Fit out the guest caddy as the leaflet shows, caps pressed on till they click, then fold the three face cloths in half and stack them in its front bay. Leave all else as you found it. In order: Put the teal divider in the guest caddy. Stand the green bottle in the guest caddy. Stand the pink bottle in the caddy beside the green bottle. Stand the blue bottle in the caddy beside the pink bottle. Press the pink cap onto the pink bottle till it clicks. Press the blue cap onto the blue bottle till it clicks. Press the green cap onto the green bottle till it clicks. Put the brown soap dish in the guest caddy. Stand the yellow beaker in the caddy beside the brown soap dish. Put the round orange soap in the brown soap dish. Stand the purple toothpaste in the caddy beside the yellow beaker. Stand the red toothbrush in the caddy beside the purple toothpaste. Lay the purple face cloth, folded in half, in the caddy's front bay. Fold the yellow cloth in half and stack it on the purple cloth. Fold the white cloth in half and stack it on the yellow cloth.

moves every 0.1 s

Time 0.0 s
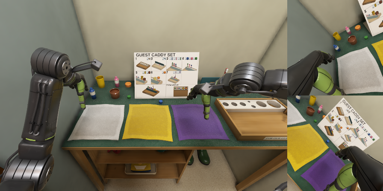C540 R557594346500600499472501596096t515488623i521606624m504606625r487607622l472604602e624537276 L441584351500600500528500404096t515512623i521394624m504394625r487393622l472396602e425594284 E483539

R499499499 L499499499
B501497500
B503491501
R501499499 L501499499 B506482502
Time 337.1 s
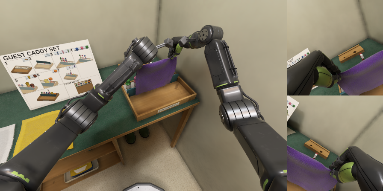C548 R537593400477596518459474587000t514537625i523550626m503550625r488547622l473549609e574585305 L496591381502596529541526413001t515464625i521448626m505448626r487453622l472451610e450588306 E500548

hold
hold
hold
hold
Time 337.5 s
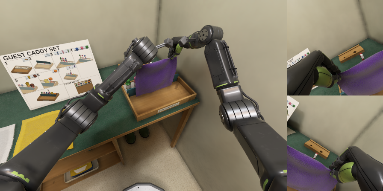C548 R537593400477596518459474587000t514537625i523550626m503550625r488547622l473549609e574585305 L496591381502596529541526413001t515464625i521448626m505448626r487453622l472451610e450588306 E500548

hold
hold
hold
hold
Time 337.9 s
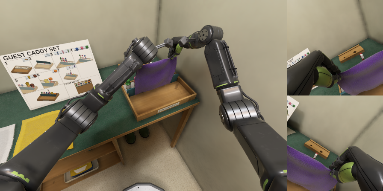C548 R537593400477596518459474587000t514537625i523550626m503550625r488547622l473549609e574585305 L496591381502596529541526413001t515464625i521448626m505448626r487453622l472451610e450588306 E500548

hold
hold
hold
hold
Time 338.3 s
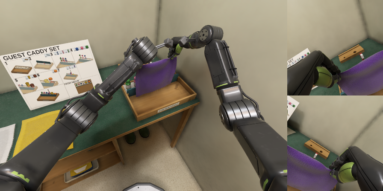C548 R537593400477596518459474587000t514537625i523550626m503550625r488547622l473549609e574585305 L496591381502596529541526413001t515464625i521448626m505448626r487453622l472451610e450588306 E500548

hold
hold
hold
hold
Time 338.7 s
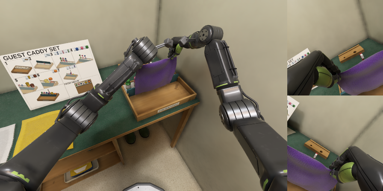C548 R537593400477596518459474587000t514537625i523550626m503550625r488547622l473549609e574585305 L496591381502596529541526413001t515464625i521448626m505448626r487453622l472451610e450588306 E500548

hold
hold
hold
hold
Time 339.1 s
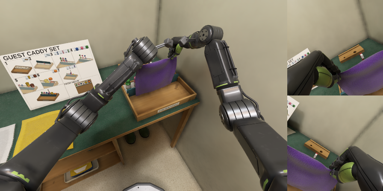C548 R537593400477596518459474587000t514537625i523550626m503550625r488547622l473549609e574585305 L496591381502596529541526413001t515464625i521448626m505448626r487453622l472451610e450588306 E500548

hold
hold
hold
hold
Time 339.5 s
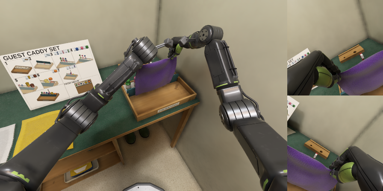C548 R537593400477596518459474587000t514537625i523550626m503550625r488547622l473549609e574585305 L496591381502596529541526413001t516464625i521448626m505448626r487453622l472451610e450588306 E500548

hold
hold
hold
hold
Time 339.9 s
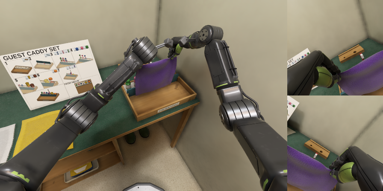C548 R537593400477596518459474587000t514537625i523550626m503550625r488547622l473549609e574585305 L496591381502596529541526413001t516464625i521448626m505448626r487453622l472451610e450588306 E500548

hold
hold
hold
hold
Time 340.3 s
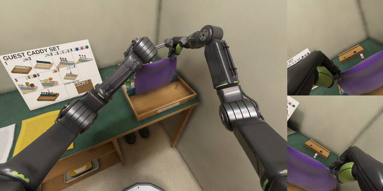C548 R537593400477596518459474587000t514537625i523550626m503550625r488547622l473549609e574585305 L496591381502596529541526413001t516464625i521448626m505448626r487453622l472451610e450588306 E500548

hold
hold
R500501498 L499501498
R500503497 L500504497
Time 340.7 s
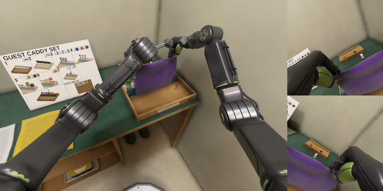C548 R537593400477596518459474587000t514537625i523550626m503550625r488547622l473549609e574585305 L496591381502596529541526413001t516464625i521448626m505448626r487453622l472451610e450588306 E500548

R501505496 L500505497
R501505496500501500500 L501505497500501500500
R502505494 L502506495e497502499
R502505492 L502506492
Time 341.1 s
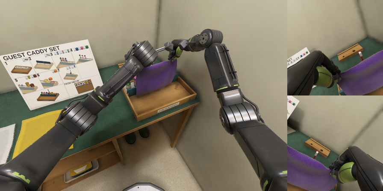C548 R538595398477596518460474588000t514537625i523550626m503550625r488547622l473549609e575588303 L497594380502596529541526412001t516464625i521449626m505448626r487453622l472451610e449590305 E500548

R503505491 L502505491
R503505491 L503505490
R503506490 L503505490
R503506489 L503507490
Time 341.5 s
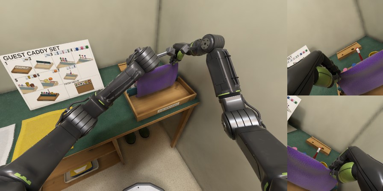C548 R540599395477596518460474588000t514537625i523550626m503550625r488547622l473549609e578591300 L499597376502596529541526412001t516464625i521449626m505448626r487453622l472451610e449592304 E500548

R504509488 L504509489
R504511488 L504511488
R505513487 L505513487
R505513487 L505514486
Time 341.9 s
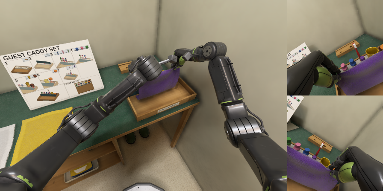C548 R542604390477596518460474588000t514537625i523550626m503550625r488547622l473549609e581597296 L501602371502596529541526412001t516464625i521449626m505448626r487453622l472451610e449596301 E500548

R504513487 L505514486
R504513487 L504513487
R505513487 L504513487
R505513486 L504513487
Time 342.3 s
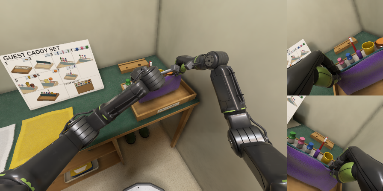C548 R544610385477596518460474588000t514537625i523550626m503550625r488547622l473549609e584602290 L503608366502596529541526412001t515464625i521449626m505448626r487453622l472451610e449601298 E500548

R504513486 L505513487
R504513487 L505513487
R505513487 L505513487
R505513487 L505513487e500506494
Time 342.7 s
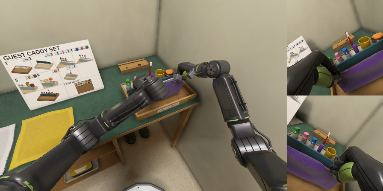C548 R547616379477596518460474588000t514537625i523550626m503550625r488547622l473549609e586606284 L505614361502596529541526412001t515464625i521449626m505448626r487453622l472451610e450605295 E500548

R504513487 L504514486e500506494
R504513487 L504513487e500507494
R505514487 L504514487
R505512487 L504512487
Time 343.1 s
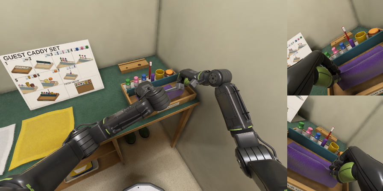C548 R549622374477596518460474588000t514537625i523550626m503550625r488547622l473549609e589610278 L508621356502596529541526412001t515464625i521449626m505448626r487453622l472451610e450608292 E500548

R504510489 L504510489
R502507492 L503507492
R500503496 L501504495
R499500498
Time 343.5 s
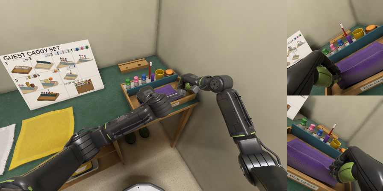C548 R550626371477596518460474588000t514537625i523550626m503550625r488547622l473549609e590612275 L509624352502596529541526412001t515464625i521449626m505448626r487453622l472451610e450610290 E500548

hold
hold
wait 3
R497498503 L497498503
R496498507 L495497508
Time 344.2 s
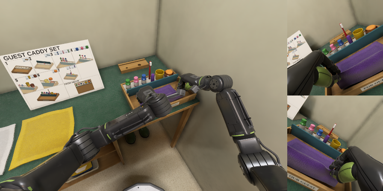C548 R550626372477596518460474588000t514537625i523550626m503550625r488547622l473549609e590612275 L509624354502596529541526412001t515464625i521449626m505448626r487453622l472451610e450610290 E500548

R494497512 L493497512
R493498514 L493498514
R492499515 L492500514
R492501514 L492501514
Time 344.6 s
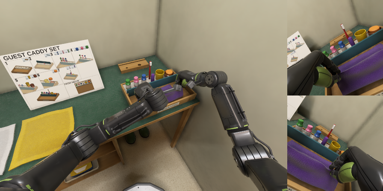C548 R547626378477596518460474588000t514537625i523550626m503550625r488547622l473549609e587610280 L506624360502596529540526412001t515464625i521449626m505448626r487453622l472451610e449608291 E500548

R493503514 L492504514
R493506513 L492506513
R493508512 L493508512
R494508511 L493508511
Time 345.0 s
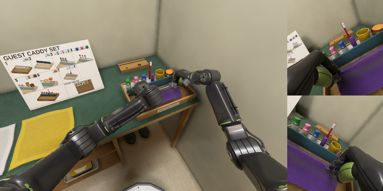C548 R545629384477596517460474588000t514537625i523550626m503550625r488547622l473549609e583608284 L504628366502596529540526412001t515464625i521449626m505448626r487453622l472451610e448608292 E500548

R494508509 L494508509e497497502
R495508508 L495508508e497497502
R495508507501500500500 L495508507
R495508506 L495509506
